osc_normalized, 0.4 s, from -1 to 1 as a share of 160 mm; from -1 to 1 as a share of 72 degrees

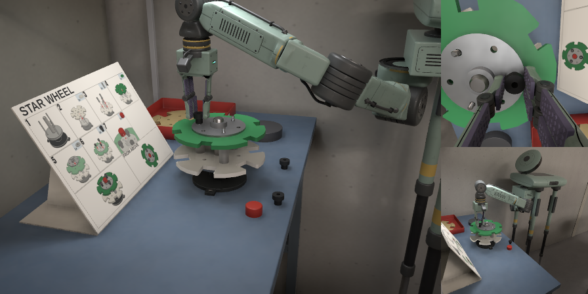R 705 239 1043, 0 0 -100, 100 -9 0, 25. Base. Camera 356 1204 1380, 27 -88 -39, -96 -29 -1

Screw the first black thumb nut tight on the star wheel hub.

[-0.002, 0.000, -0.002, 0.001, 0.000, -0.718, 0.68, 0.000, 0.000, 0.000]
